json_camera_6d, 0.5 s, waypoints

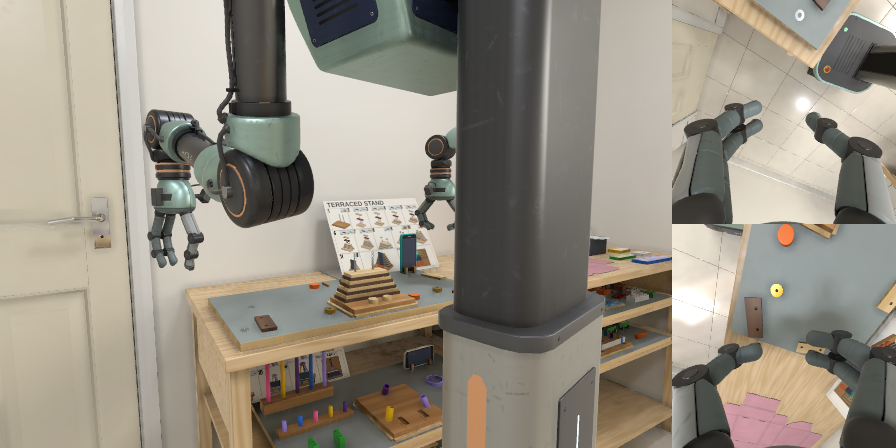R 300 17 1137, 1 100 10, -79 -5 62, 43, tips 0 -30 130, 12 30 131, -12 30 131. L -292 66 728, 1 100 9, 83 4 -55, 48, tips 0 33 146, 12 -32 146, -12 -32 146. Base. Camera 326, -2 -99 -10
{"right": {"position": [0.300, 0.017, 1.137], "rotation": [-0.618, 0.086, -0.782, -0.786, -0.050, 0.616], "gripper": 0.043, "thumb": [0.000, -0.030, 0.130], "index": [0.012, 0.030, 0.131], "middle": [-0.012, 0.030, 0.131]}, "left": {"position": [-0.292, 0.066, 0.728], "rotation": [0.553, -0.087, 0.829, 0.833, 0.041, -0.552], "gripper": 0.048, "thumb": [0.000, 0.033, 0.146], "index": [0.012, -0.032, 0.146], "middle": [-0.012, -0.032, 0.146]}, "base": [0.000, 0.000, 0.000]}

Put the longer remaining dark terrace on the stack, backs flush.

{"right": {"position": [0.298, 0.016, 1.137], "rotation": [-0.614, 0.091, -0.784, -0.789, -0.050, 0.612], "gripper": 0.043, "thumb": [0.000, -0.031, 0.129], "index": [0.012, 0.029, 0.131], "middle": [-0.012, 0.029, 0.131]}, "left": {"position": [-0.296, 0.067, 0.727], "rotation": [0.550, -0.094, 0.830, 0.835, 0.052, -0.548], "gripper": 0.049, "thumb": [0.000, 0.033, 0.145], "index": [0.012, -0.032, 0.146], "middle": [-0.012, -0.032, 0.146]}, "base": [-0.021, -0.005, -0.090]}
